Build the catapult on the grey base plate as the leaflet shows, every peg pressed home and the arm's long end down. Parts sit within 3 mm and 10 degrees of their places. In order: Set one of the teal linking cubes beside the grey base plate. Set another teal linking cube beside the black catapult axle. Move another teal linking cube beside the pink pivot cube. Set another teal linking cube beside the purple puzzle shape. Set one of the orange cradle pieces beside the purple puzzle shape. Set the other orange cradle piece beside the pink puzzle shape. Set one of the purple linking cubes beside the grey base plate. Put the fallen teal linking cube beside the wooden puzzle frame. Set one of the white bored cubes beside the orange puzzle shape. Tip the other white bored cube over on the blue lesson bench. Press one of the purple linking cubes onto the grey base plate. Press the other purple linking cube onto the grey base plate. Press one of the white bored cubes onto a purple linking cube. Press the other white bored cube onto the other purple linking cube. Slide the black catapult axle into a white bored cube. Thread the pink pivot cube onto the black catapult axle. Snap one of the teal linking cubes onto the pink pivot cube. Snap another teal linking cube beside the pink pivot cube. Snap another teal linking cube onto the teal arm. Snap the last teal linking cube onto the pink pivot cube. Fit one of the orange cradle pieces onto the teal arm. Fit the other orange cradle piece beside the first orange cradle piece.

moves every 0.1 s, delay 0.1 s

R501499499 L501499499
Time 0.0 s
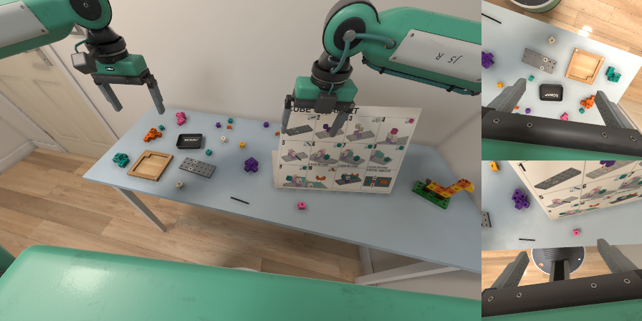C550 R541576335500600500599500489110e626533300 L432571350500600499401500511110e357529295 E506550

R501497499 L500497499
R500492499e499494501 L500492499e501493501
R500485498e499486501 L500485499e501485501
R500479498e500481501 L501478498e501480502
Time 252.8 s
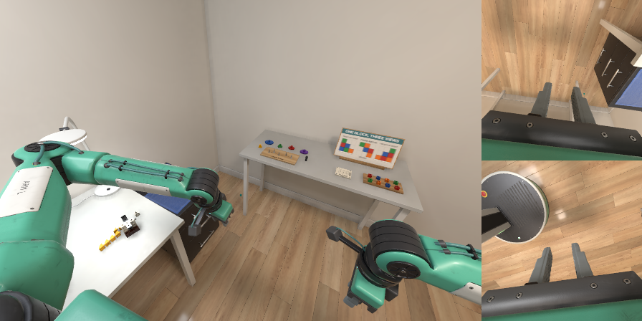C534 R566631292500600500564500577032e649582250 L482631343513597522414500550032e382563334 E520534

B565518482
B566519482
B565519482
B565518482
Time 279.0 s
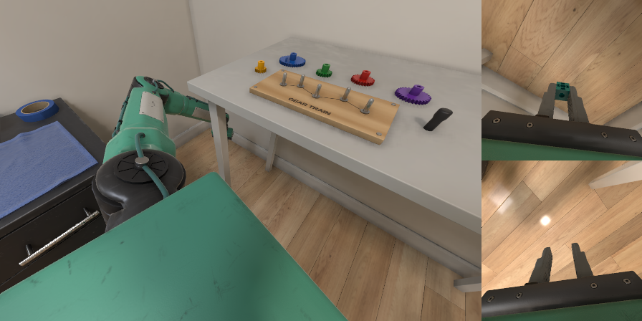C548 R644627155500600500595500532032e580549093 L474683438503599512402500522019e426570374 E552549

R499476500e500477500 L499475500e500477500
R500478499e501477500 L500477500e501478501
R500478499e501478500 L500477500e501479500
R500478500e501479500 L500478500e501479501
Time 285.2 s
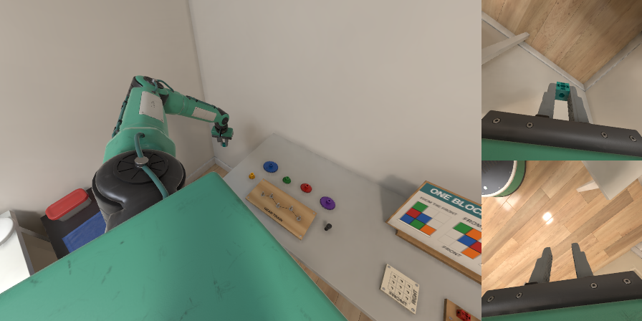C548 R644627155500600500595500532032e580548093 L474683438503599512402500522019e426570374 E552549

R500494499e502493501 L500493500e503493501
hold
hold
hold
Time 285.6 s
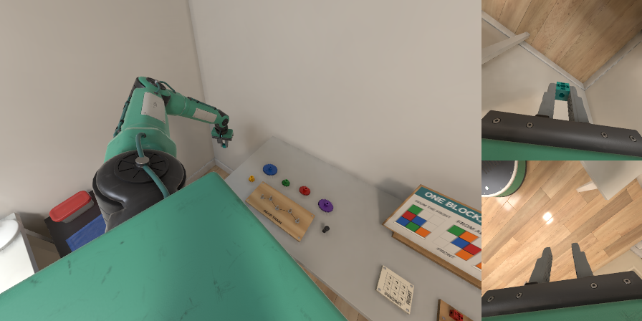C548 R644629155500600500595500532032e580549093 L474685438503599512402500522019e427570375 E552549

hold
R498498512 L499485499
R497498528 L499471499
R497498542 L499458499
R496498551 L500449499
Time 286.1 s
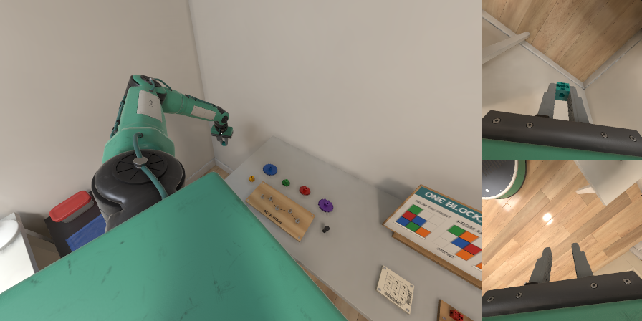C548 R644629161500600500595500532032e584550094 L474679438503599513402500522019e424568374 E552549

R495497555 L499445499
R493497555 L500444498
R489497555 L501444497
R485497554 L503445494499501500500
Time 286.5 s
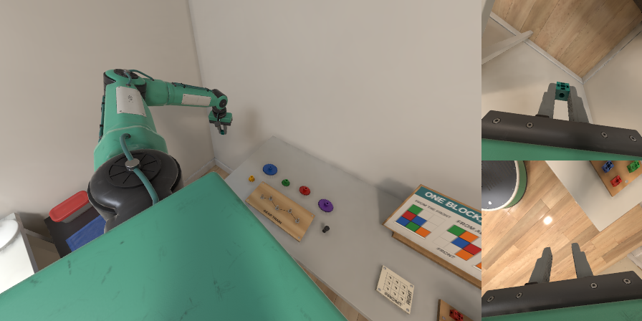C548 R642628185500600500595500532032e600556104 L474655437503599513402500522019e413562369 E552549

R479498552 L508449485499504500500
R475498549 L515455476500506500500
R470498546 L522467466500508500500
R466498544e529512538 L528478459500510500500
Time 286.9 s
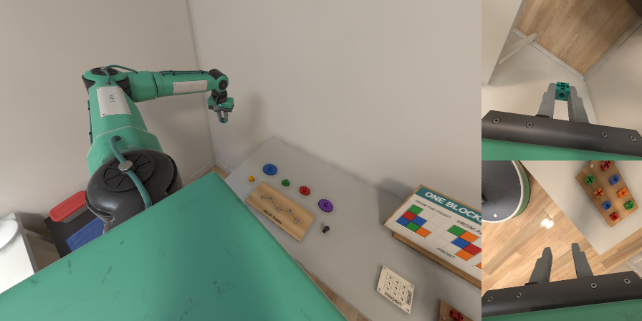C548 R634627208500600499595500532032e615564117 L478634432503599512404500527019e406560364 E552549

R462498541e527511538 L531489455500511500500
R459498538e525512541 L531496454500511500500
R456498536e524513545 L531498453499511500500
R456498535e522514550 L531498453499511499500
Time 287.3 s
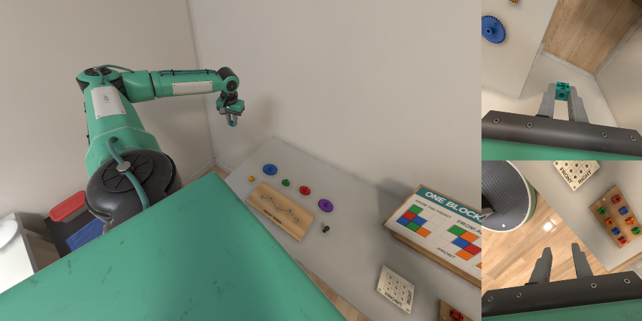C548 R618627227501600500595500532032e627569135 L490627413505599512409499542019e405559364 E552549

R457498535e520514555 L531498453500511499500
R459498533e517512556 L531498453500511500500
R467499527e512509547 L531499453500511500500e520497512
R476499518 L532498454500511500500
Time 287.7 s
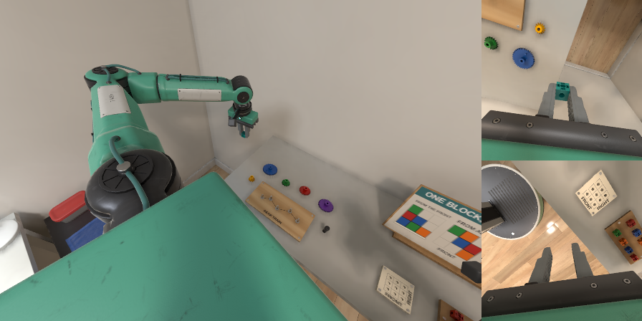C548 R599626242501600500595499532032e636574158 L504627393507599511417500556019e409559366 E552549

R487499508 L531496453500511500500
L531498452499511500500
L531498453500511499500
L531497453500511499500
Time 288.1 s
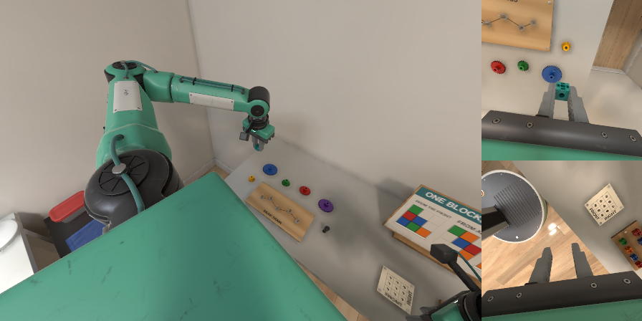C549 R592626248501600500595499532032e638576167 L518627372509599510428500569019e420558372 E552549

Re500499500 L531498453500511500500e544496515
L531498454500511500500e548495514
L531498454500511500500e551497512
L529498456500511500500e551499509
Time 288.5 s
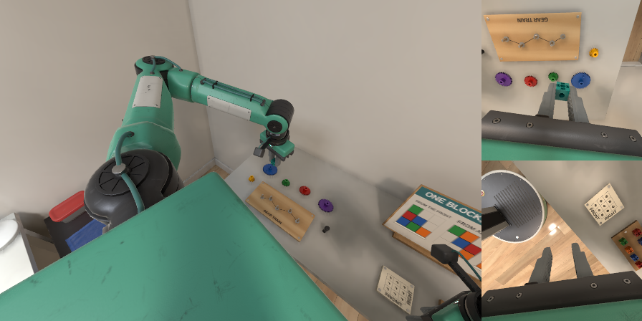C548 R592626248501600500595499532032e637576167 L531626352511599508440500580019e439557379 E552549

L523498464500509500500e542499506
L516498475500506499500
L508498487
R498499500 L502499495
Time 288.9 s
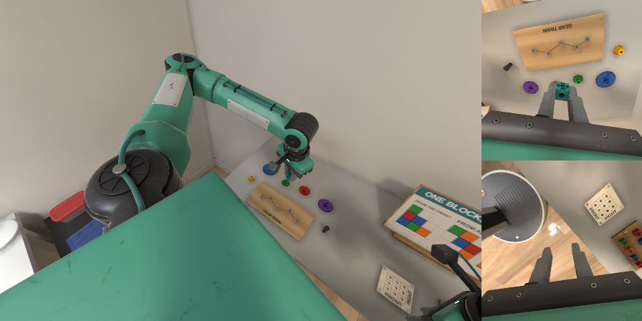C548 R592626248501600500595500532032e637576167 L541626337512599507451500587019e456557382 E552549

hold
hold
hold
hold
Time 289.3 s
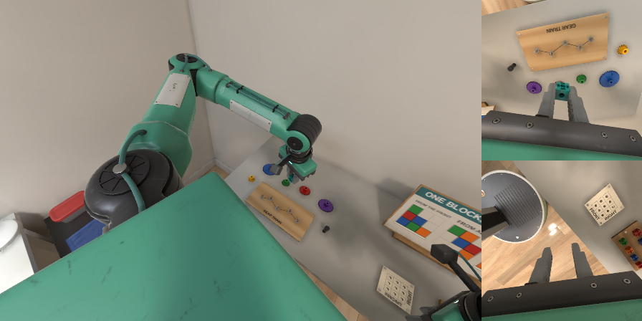C548 R592626248501600500595499532032e637576167 L542626336512599507452500588019e458557382 E552549

B499498499
B497494497
B495490495
B493486493
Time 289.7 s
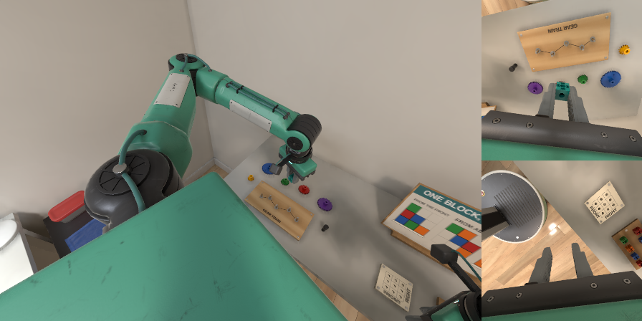C549 R592626247501600500595500532032e637576166 L542626335512599507452500588019e458557381 E552549

B491482490
B490477488
B488474486
B485470484
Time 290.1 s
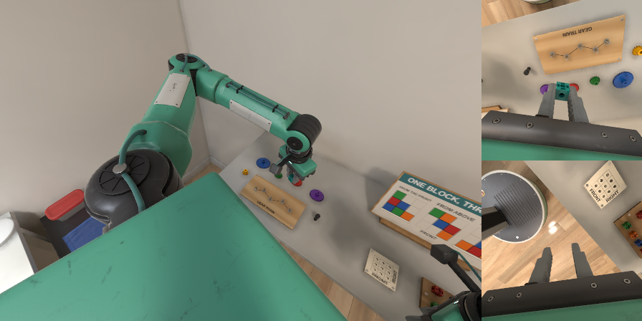C549 R592626247501600500595499532032e637576169 L542626336513599507452500588019e457557383 E552549

B483466482
B482463481
B480460479
B478456477
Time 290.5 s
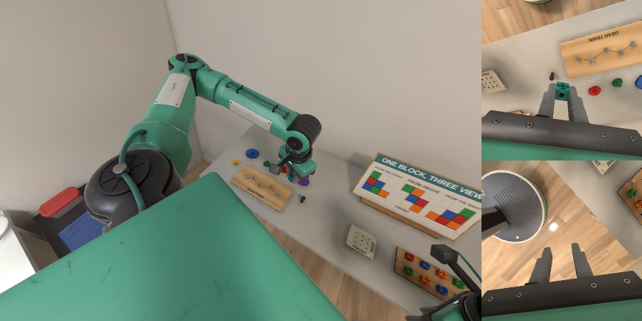C549 R592626247501600500595499532032e637576167 L542626336512599507452500588019e458557381 E552549

B477453475
B476451473
B474448472
B472445471
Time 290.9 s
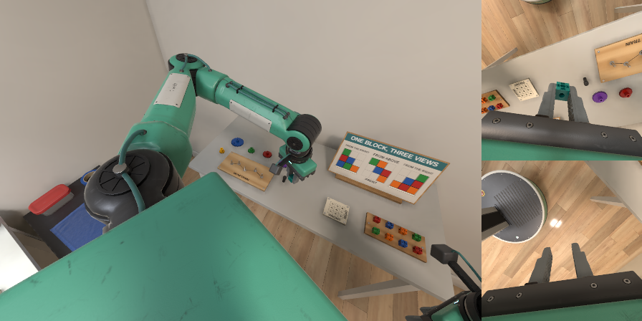C549 R592626248501600500595500532032e637576172 L542626336512599507452500588019e455557384 E552549

B471443469
B470441468
B469439468
B469437467
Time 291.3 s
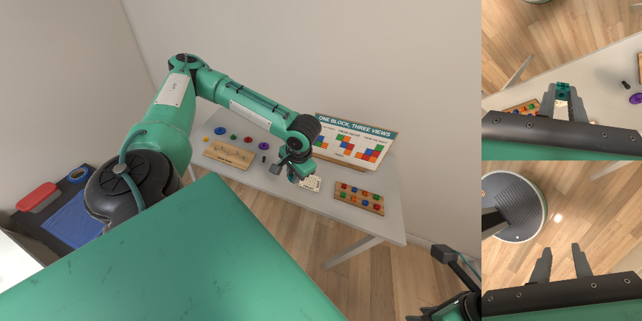C549 R592626247501600500595500532032e637576172 L542626336512599507452500588019e455557385 E552549

B468436465
B467436465
B466435465
B466434465
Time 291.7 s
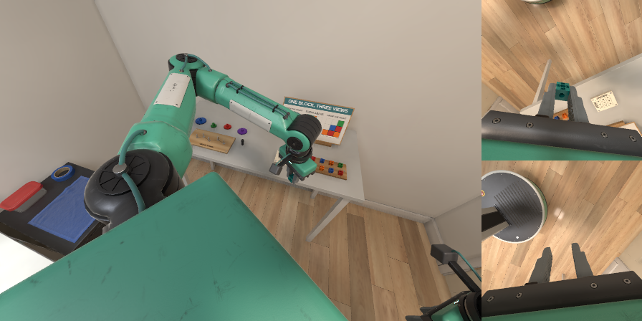C549 R592626248500600500595500532032e637576173 L542626336512599507452500588019e454557385 E552549

L499499499500501500500 B467433465
B467433464
B466433464
L499499499 B466435465
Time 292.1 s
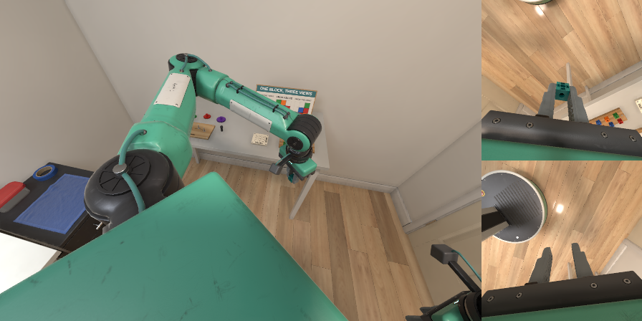C548 R592626248500600500595500532032e637576173 L542626336512599507453500588019e454557385 E552549

B466435465
B467436465
B468437466
B469438467
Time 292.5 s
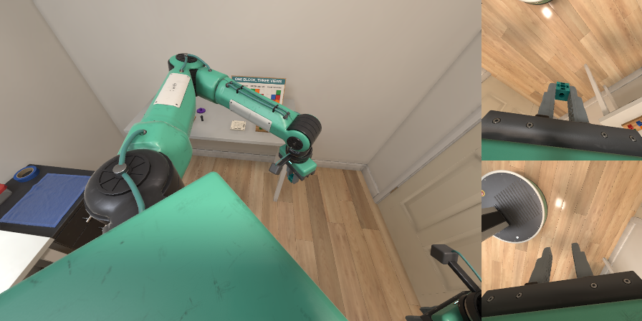C548 R592626248501600500595499532032e637576173 L542625336512599507453500588019e454557385 E552549

B470440468
B471442469
B472444470
B473446472
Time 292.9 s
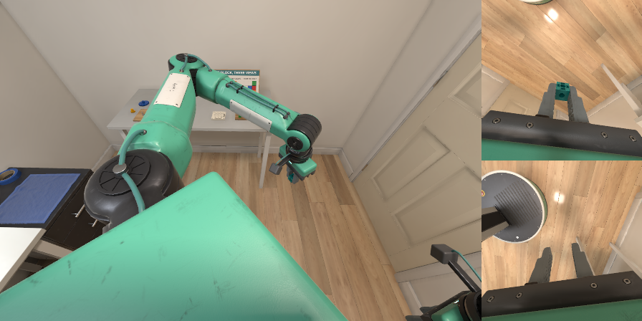C548 R592626248500600500595500532032e637576172 L542626336512599507453500588019e455557385 E552549

B474449473
B476452474
B478455475
B479457477
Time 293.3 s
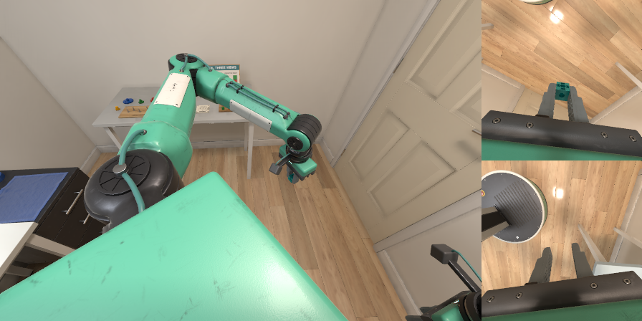C548 R592626248501600500595500532032e637576172 L542625336512599507453500588019e455557384 E552549

B481461480
B482464481
B484468483
B486472485
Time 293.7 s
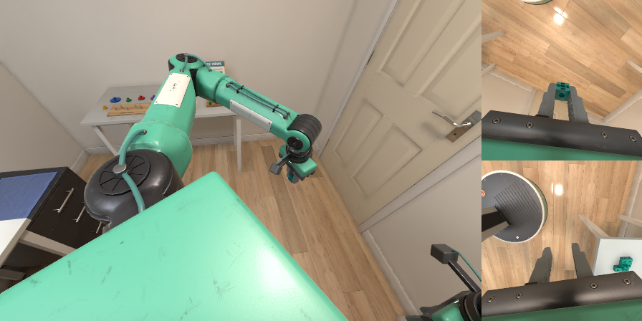C548 R592626248500600500595500532032e637576170 L542626336512599507453500588019e456557384 E552549

B489476487
B490479489
B492483491
B494487494
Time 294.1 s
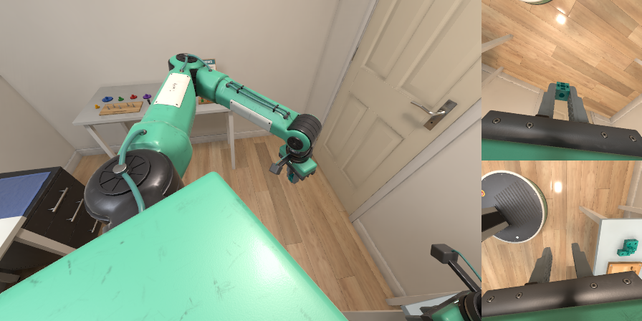C548 R592626248500600500595500532032e637576169 L542626336512599507453500588019e457557383 E552549

B496492496
hold
B500497498
B502493497
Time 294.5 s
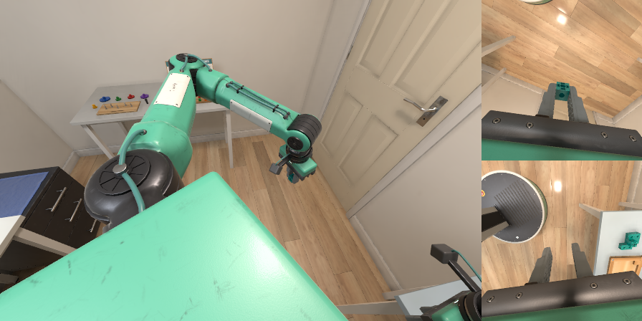C548 R592626248501600500595500532032e637576168 L542625336512599507453500588019e458557382 E552549

B503487494
B504480491
B505473488
B507466486
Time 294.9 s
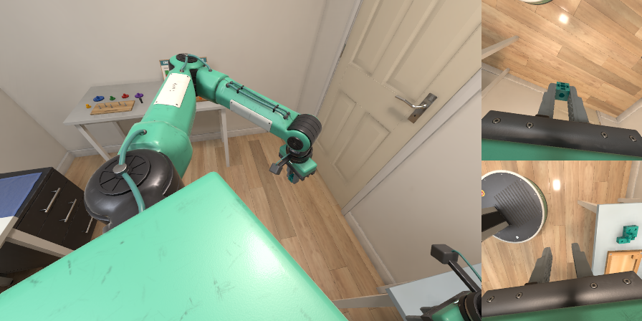C549 R593626247501600500595499532032e637576168 L543626335512599506453500588019e456557382 E552549

B508460484
B509455481
B510451478
B511446476
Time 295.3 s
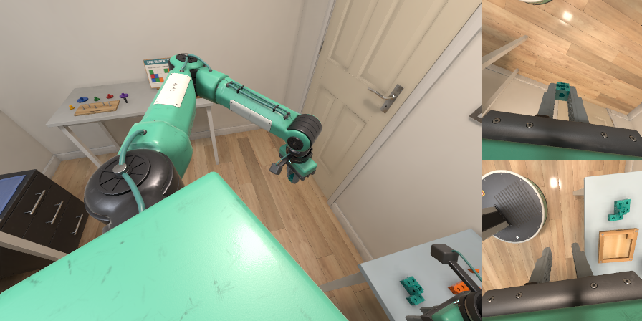C549 R592626247501600500595499532032e636576170 L543626336512599506453500588019e454557383 E552549

B511441475
B511437473
B512435472
B513432470
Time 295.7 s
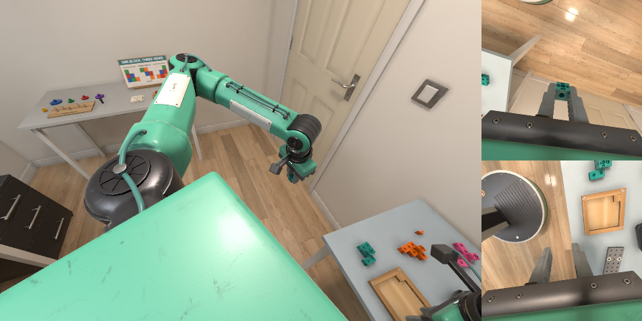C549 R592626247501600500595500532032e635576171 L542626336512599506453500588019e453557383 E552549

B513430470
B513429470
B513429469
B513430469
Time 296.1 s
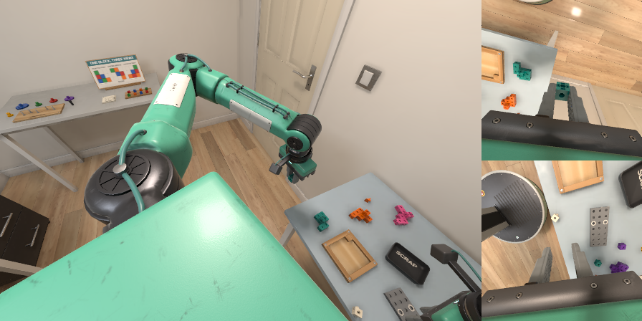C549 R592626248501600500595500532032e635576171 L542626336512599506453500588019e452557383 E552549

B513431470
B513433471
B512434472
B511438473
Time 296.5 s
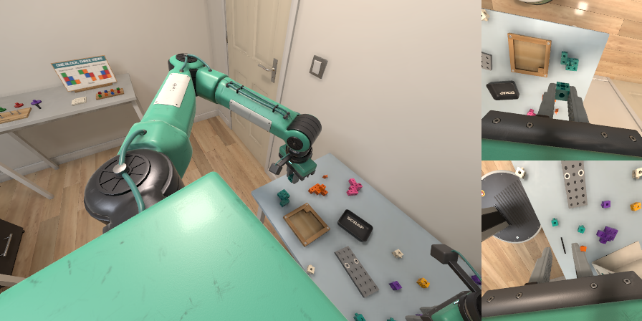C548 R592626248501600500595500532032e635576171 L542626336512599507453500588019e453557383 E552549

B511442474
B511445476
B510450479
B508455481
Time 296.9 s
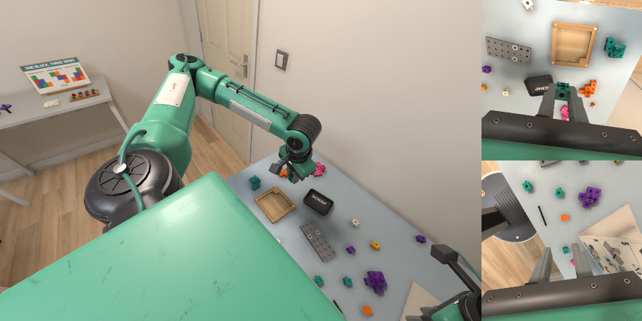C548 R592626248500600500595500532032e637576167 L542625336512599507453500588019e457557382 E552549

B507461483
B507467485
B506473488
B504480491
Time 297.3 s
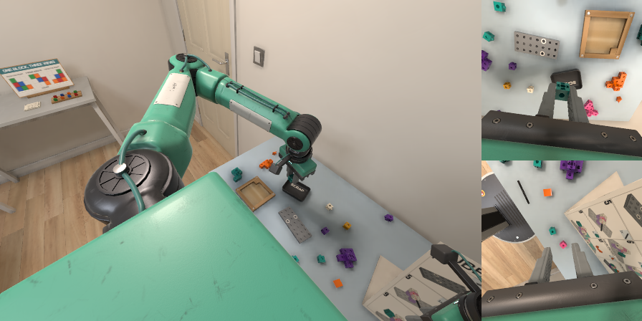C548 R592626248500600500595500532032e637576168 L542625336512599507453500588019e457557382 E552549

B503487494
B502493497
hold
hold
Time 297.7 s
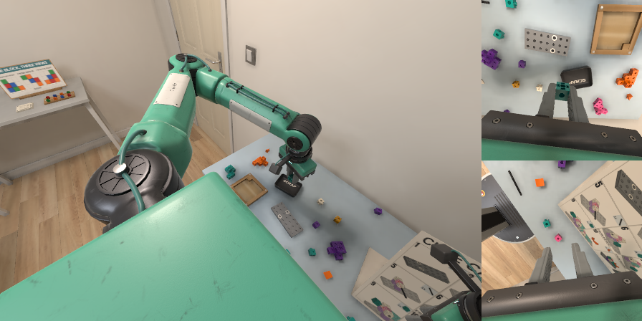C548 R592626248500600500595500532032e637576168 L542625336512599507453500588019e457557382 E552549

hold
hold
hold
E497500
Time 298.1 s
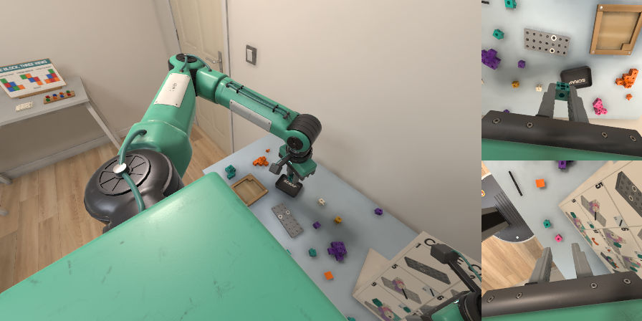C548 R592626248501600500595499532032e637576167 L542626336512599507453500588019e458557382 E552549

E480501
E450502
E416503
E389503
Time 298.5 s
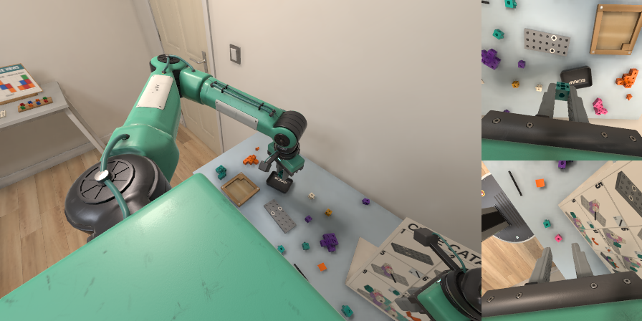C549 R590626259501600500590499543032e644576184 L530625340511599508442500582019e440557376 E545549

E377503
E382503
E403503
E437502
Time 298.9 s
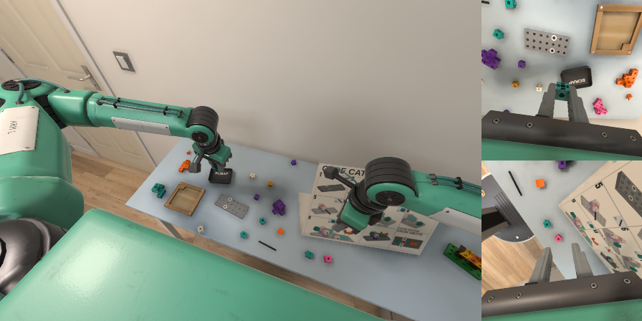C550 R564626300501600500558500582032e648576261 L472625342506599513410500543019e376556329 E516550

hold
hold
hold
hold
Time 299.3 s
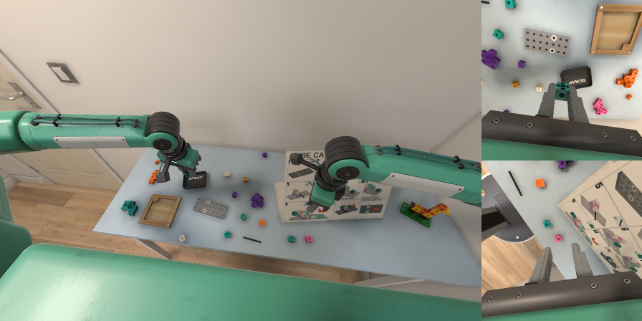C550 R552625310500600500544500590032e641576285 L455625336504599513404500529019e362556309 E506550

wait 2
L505507502500507501500
L510515506499516502500
L514521509498524503500
L516523510498530504500
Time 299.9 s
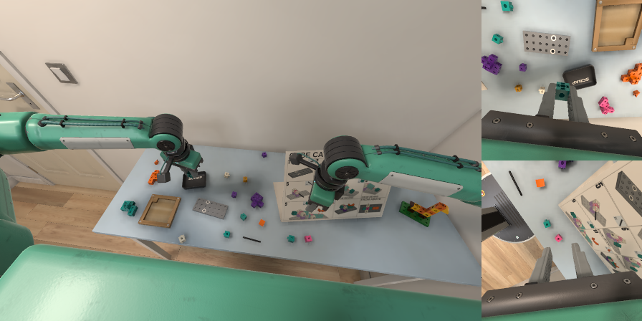C550 R552625310501600500544499590032e641576285 L457628338504599512408499539019e365558311 E506550

L515522508498533503500e519506517
L513519507498534503500e517502515
L512517506498534502500
L512517506498534502500
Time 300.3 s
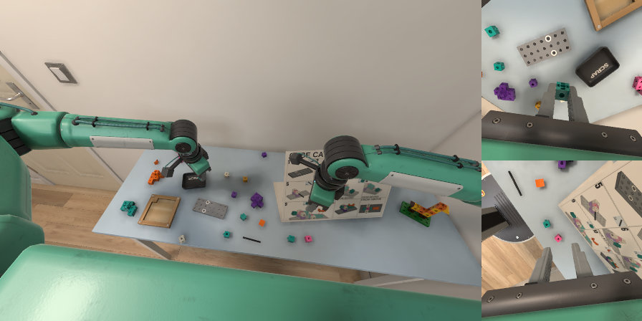C550 R552625310501600500544500590032e641576285 L463638342504600507437497578019e372560318 E506550

L511517506498534502500
L511516506498534501500
L511516506498534501500e515503511
L510516506498534500500e517503511
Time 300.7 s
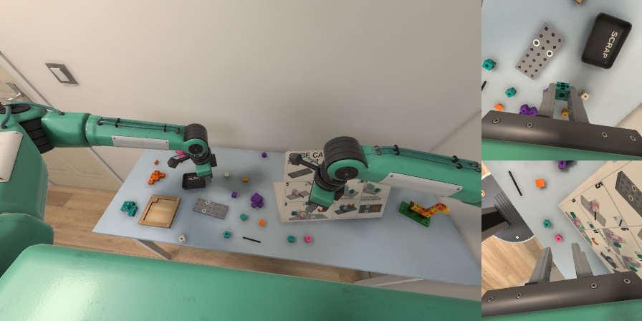C550 R552626310501600500544499590032e641576285 L468646345504600501484499599019e379563323 E506550

L510515506498534500500
L511515506498534499500
L511516506498534499500
L511517506498534499500
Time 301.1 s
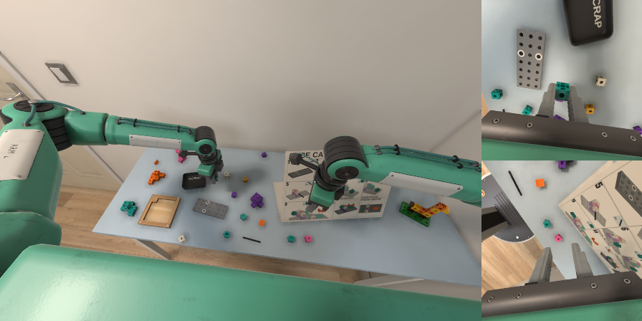C550 R552625309500600500544499590032e641576285 L473654348504600496535502594019e386565327 E506550

L512518507498534498500e518507509
L512519507498534497500
L513519508498533497500
L514520508498531497500
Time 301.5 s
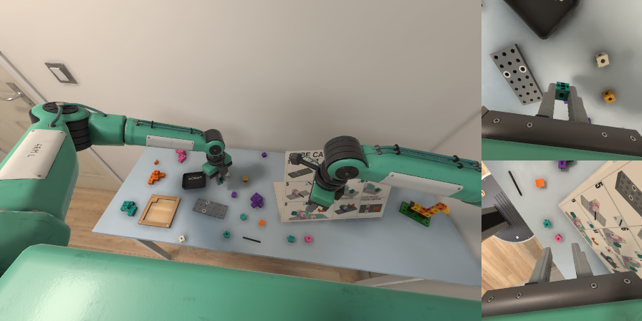C550 R552625309500600500544499590032e641576285 L477661351504600491572503569019e394569331 E506550

L514521509498528497500
L512520508499522497500
L508520505500513498500
L503518502500506499500e511509502
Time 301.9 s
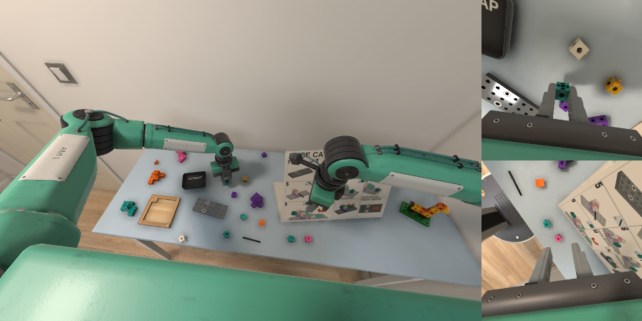C550 R552625309500600500544499590032e641576285 L483670354503599486595501531019e402576333 E506550

L499510499
L499502499
hold
hold
